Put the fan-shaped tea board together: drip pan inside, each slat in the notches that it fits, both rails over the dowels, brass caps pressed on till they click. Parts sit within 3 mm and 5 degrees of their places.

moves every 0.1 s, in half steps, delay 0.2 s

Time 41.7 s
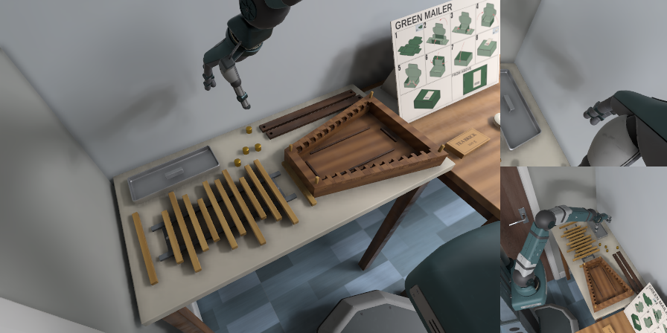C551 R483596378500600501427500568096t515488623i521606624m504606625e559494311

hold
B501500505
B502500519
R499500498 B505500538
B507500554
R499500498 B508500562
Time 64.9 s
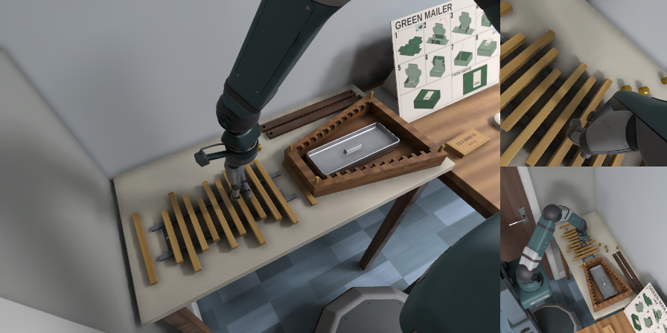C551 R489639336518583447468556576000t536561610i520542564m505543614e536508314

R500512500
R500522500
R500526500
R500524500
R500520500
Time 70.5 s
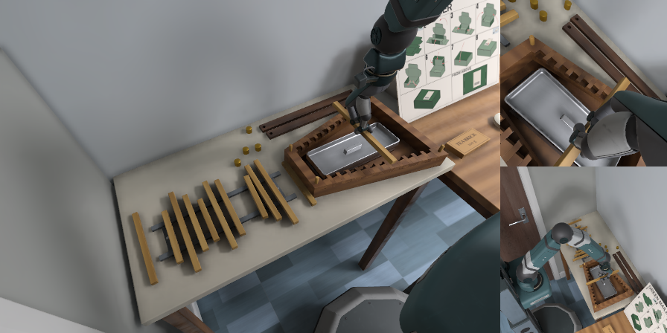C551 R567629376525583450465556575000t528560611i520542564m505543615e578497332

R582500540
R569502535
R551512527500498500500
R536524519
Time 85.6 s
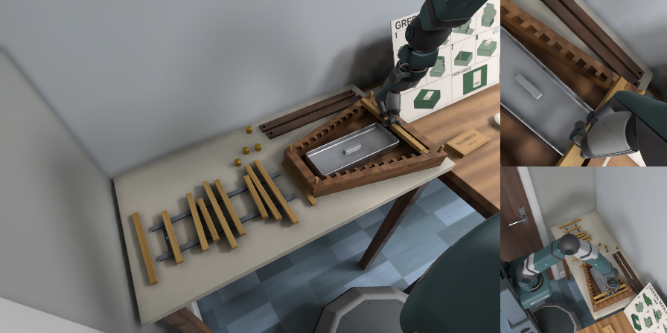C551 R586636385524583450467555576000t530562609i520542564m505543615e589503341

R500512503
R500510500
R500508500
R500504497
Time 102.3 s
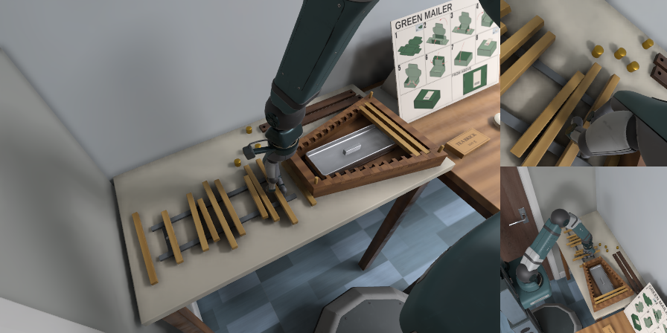C551 R510648346515582445474557578000t534562607i520542564m505543614e542510325

hold
Rm500501500
Rt496501500
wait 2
R500490500
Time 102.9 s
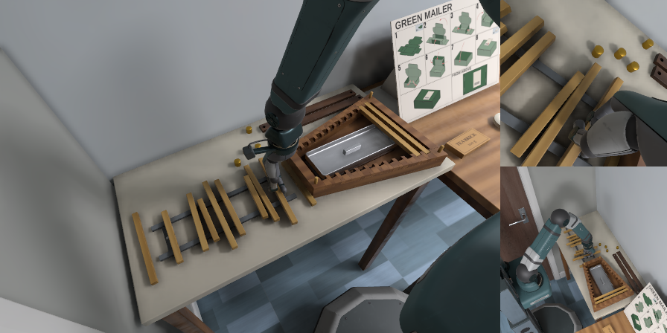C551 R510648346515582446474556578000t531562609i520542564m505543614e542510325

R500480500
R500470500
R500462500
R500446500
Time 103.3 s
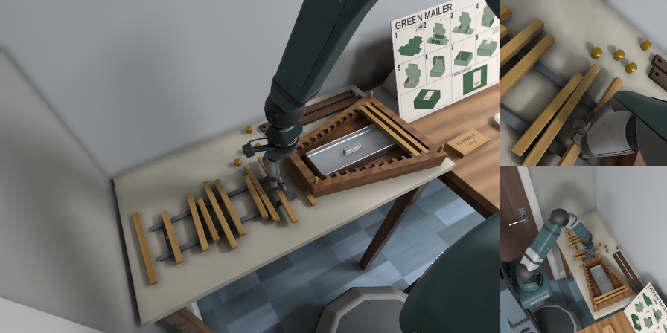C551 R510646346515582446474556578000t531562608i520542564m505543614e543509324

R503434500
R515436507
R530448515500498500500
R550472526
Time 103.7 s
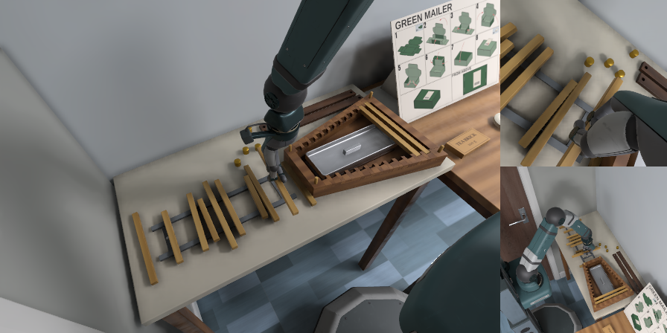C551 R510634346515583446474556578000t531562608i520542564m505543614e550499319

R569490535499498498500
R584500543499496498500
R591502548502496499500
R596502549502496499500
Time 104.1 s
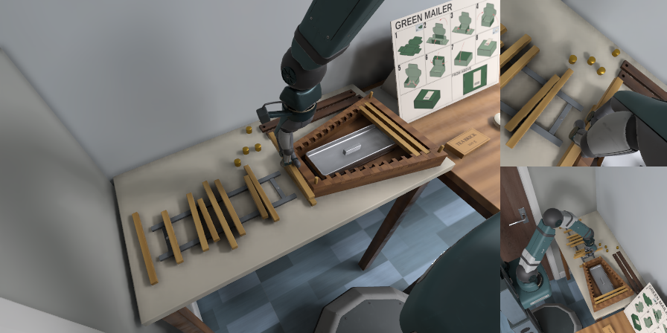C551 R520628351516583446473556578000t531562608i520542564m505543614e556496320

R596502549
R596502549500496497500
R596502549
R597502551500496497500
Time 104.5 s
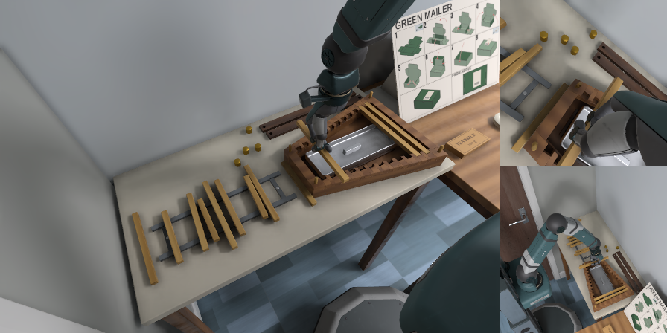C551 R540629361518583447472556578000t531562608i520542564m505543614e565495325

R597502551
R595502548502496499500
R590502544
R577500539500496500500
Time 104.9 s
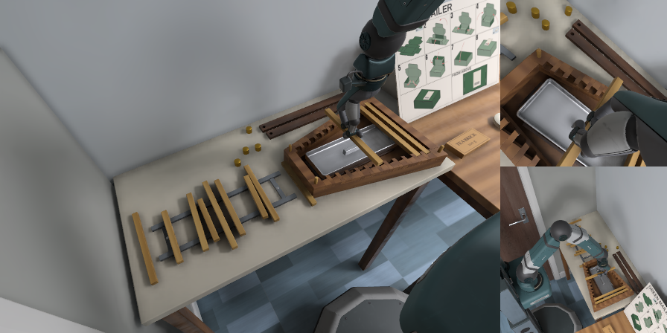C551 R560629372520583448471556577000t531562608i520542564m505543614e576496331

R563502534
R547514525500498500500
R533526516
R519528509
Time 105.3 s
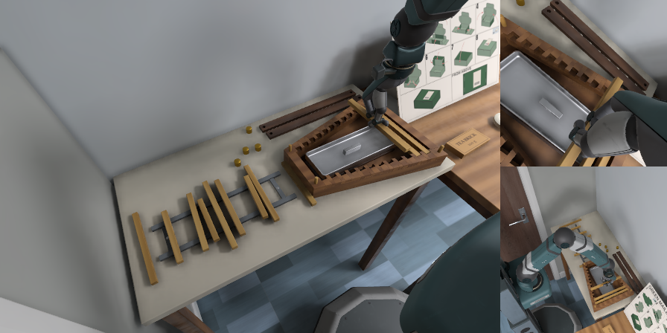C551 R576630380522583448470556577000t531562608i520542564m505543614e584498335

R507524503
R500514500
hold
hold
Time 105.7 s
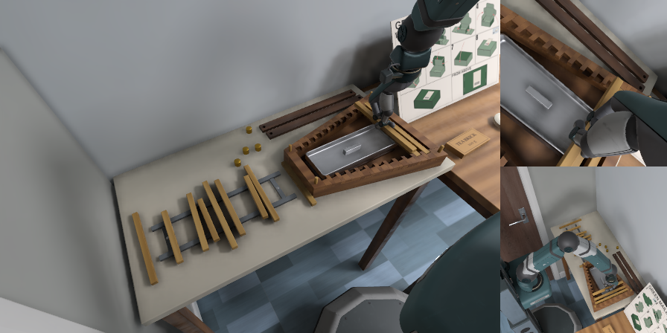C551 R581635382522583448469556577000t531562608i520542564m505543614e586502339

hold
R500504500503500500500
R500508503
R500510503503500500500
R498512501
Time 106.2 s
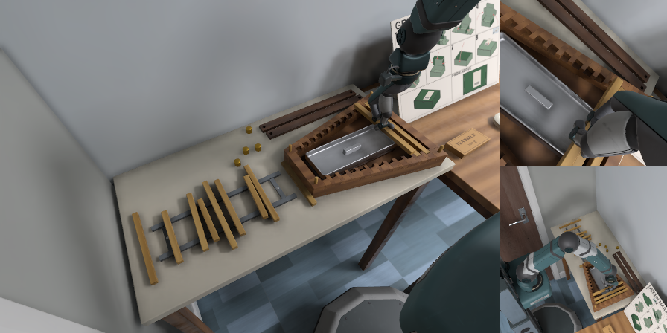C551 R581636382522583449469556577000t531562608i520542564m505543614e586503340

R499512498
R500508500
R502504499
R502502496
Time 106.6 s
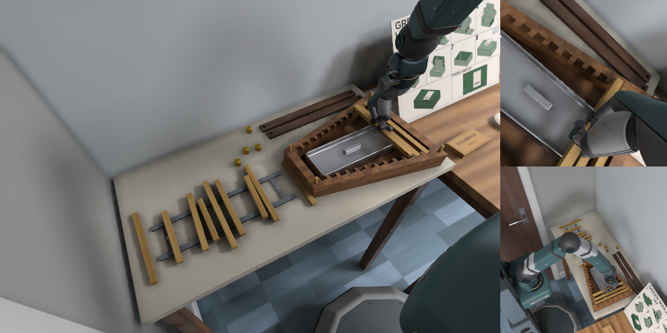C551 R581638383522584450469555578000t531562608i520542564m505543614e586504341

R500504497
R500504500497502500500
hold
R500502500497500500500
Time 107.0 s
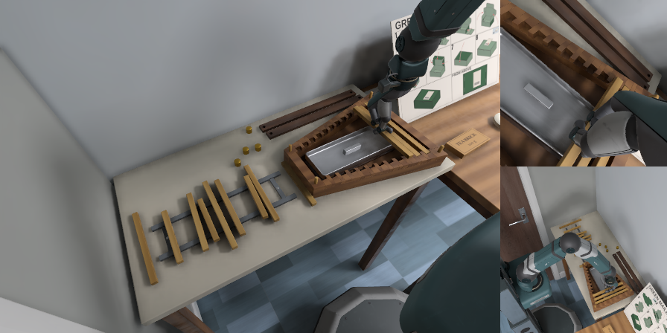C551 R581639382522584450469555578000t531562608i520542564m505543614e586504341

R501502502
R504500502
hold
Rt493501500
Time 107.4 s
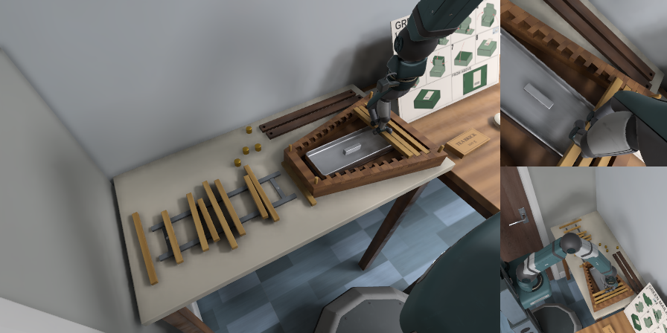C551 R581640382522583448470556577000t531562609i520542564m505543613e586505342

Rm500501502
hold
Rm500501503
R500498500503502500500
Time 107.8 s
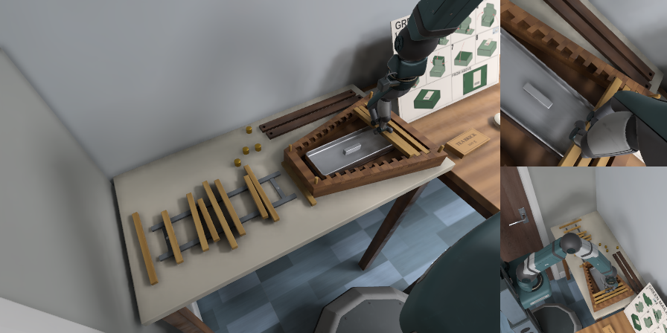C551 R581639382522583448470556577000t530562609i520542564m505543614e586505342

R497494500507502500500m500501501
R497496500508502501500
Rt493502499m500500498
R500502497
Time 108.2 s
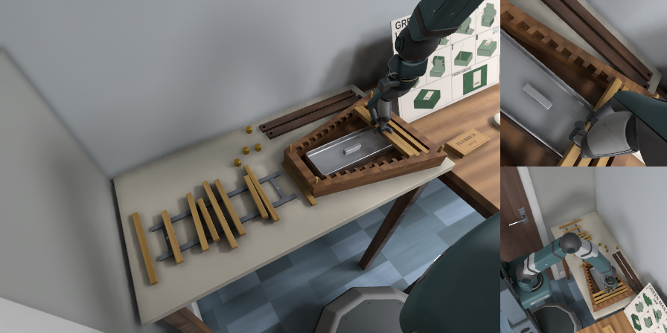C551 R581639383522584450470554578000t530562609i520542564m505543616e586504341

R502504496m500500498
R500504497t493501500m500500498
R499504498497500500500m500499498
R498504501m500499498
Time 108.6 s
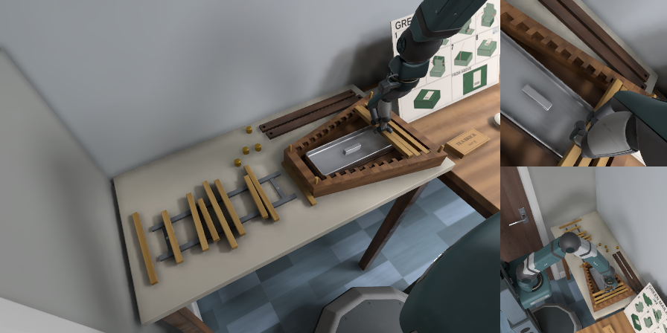C551 R581639382521585452470553580000t530562608i520542564m505543614e586504340

R498504501497500500500
R501504502
R504504502
R504502502
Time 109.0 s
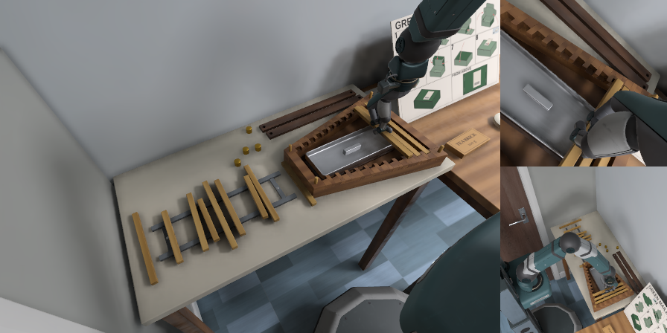C551 R581639382522584451470554579000t530562609i520542564m505542612e586504341

hold
Rt494501500m500501503
Rt492501500m500500502
Rm500500502
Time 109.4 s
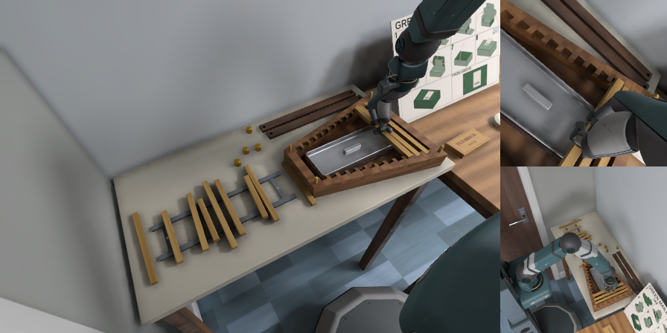C551 R581640382522584451470554579000t530562609i520542564m505542612e586505341

R499502498m500501503
R498500497500498500500
R498500497t492502499m500502502
R499502498497498500500
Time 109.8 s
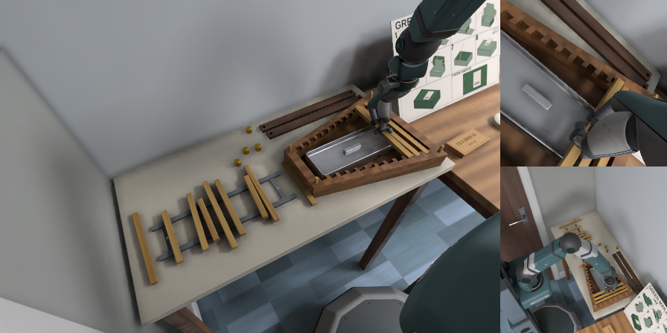C551 R581640383522584451470554579000t530561609i520542564m505542614e586504341

hold
R500502500497500500500
R501502502
R504502502
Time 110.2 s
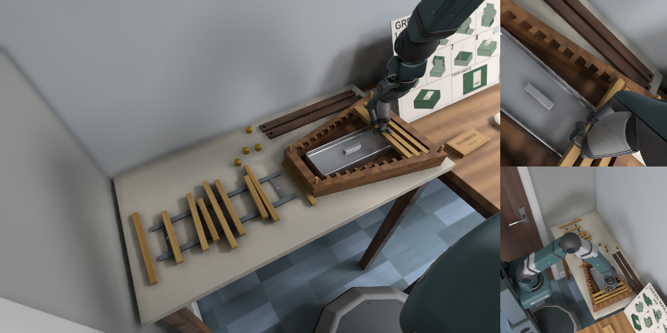C551 R581640382523584450469555578000t530562609i520542564m505543615e586505341

hold
hold
Rt502501499
hold
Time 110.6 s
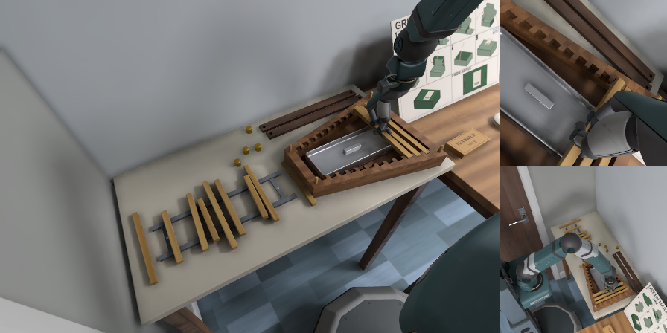C551 R581640382523583450469555577000t530562609i520542564m505543615e586505342

Rt502501499
Rt501500499
Rt501500500
Rt501500500
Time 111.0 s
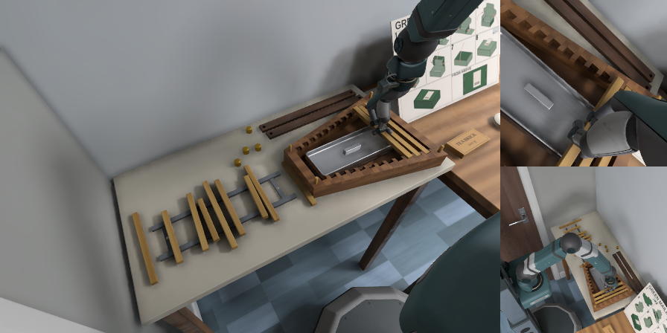C551 R581640382523583450469555577000t533561609i520542564m505543615e586505342

hold
Rt505500499
hold
Rt505500499
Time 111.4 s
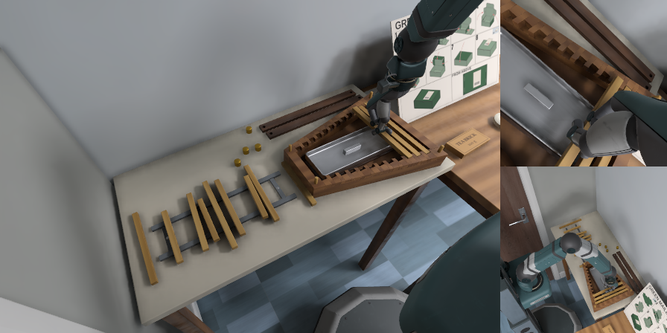C551 R581640382523583450469555577000t535561608i520542564m505543615e586505342

Rt501500500
Rt499500500m500501501
Rt498500500
R507500503
R508498504
R508490504
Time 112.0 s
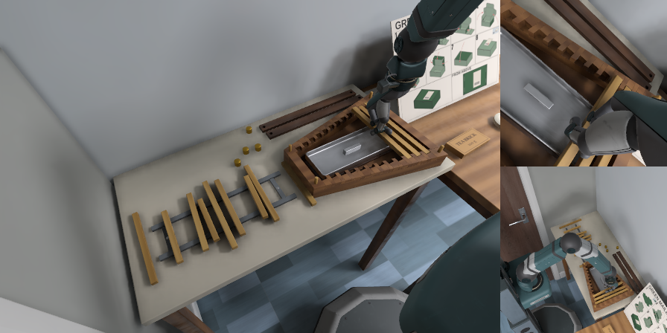C551 R581640382523583450469555577000t538561608i520542564m505542615e586505342

R505486504
R503482500
R500482500
hold
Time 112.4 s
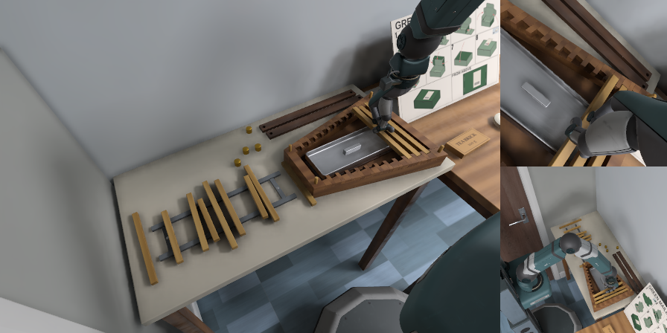C551 R582638383523583449469555577000t538561608i520542564m505543616e587504341

hold
R498500501
hold
hold
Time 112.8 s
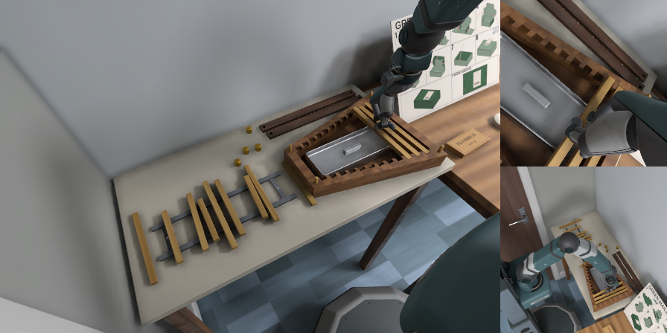C551 R582636383523583449469555577000t538561608i520542564m505543616e587503340

hold
Rm500505504
R502500499
hold
hold
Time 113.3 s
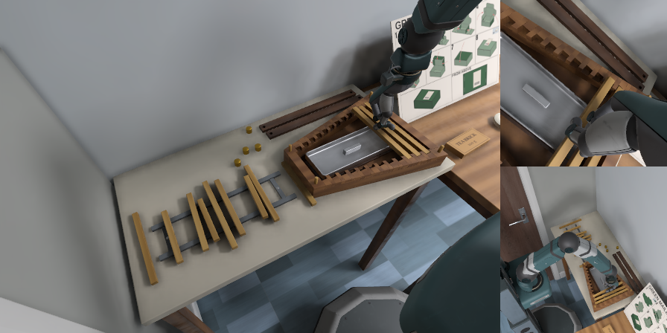C551 R582636383523583449469555577000t538561608i520542564m505546618e587503340

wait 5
R500484500
R498468501
R497462502
R492468506
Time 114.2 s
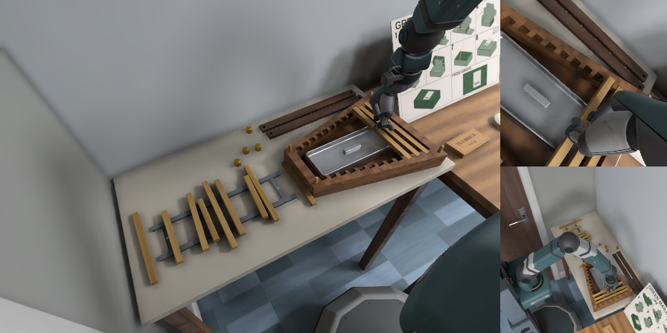C551 R582634383523583450469555577000t538561608i520542564m505548620e587501338

R479480515497498500500
R466492524494496499500
R453498534494494499500
R446500538494494499500
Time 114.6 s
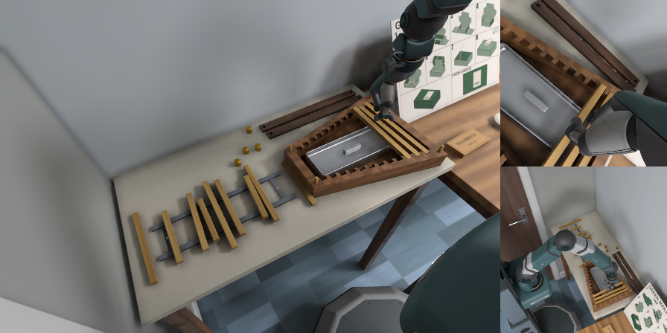C551 R580628384523583449469556577000t538561608i520542564m505548620e586499336

R450500533494496499500
R461504525
R476512517497498500500
R485520510
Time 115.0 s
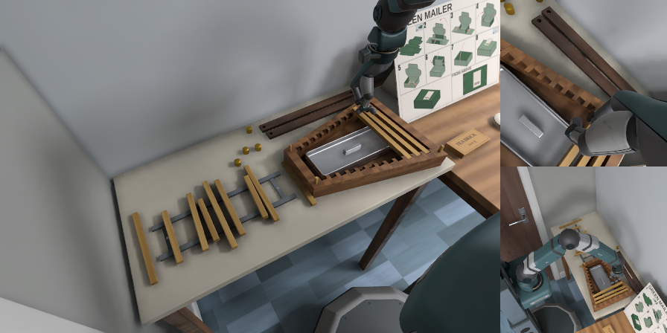C551 R570628392525581446466559573000t538561608i520542564m505548620e581504340

R492528506
R497532502
R500530500
R502526499
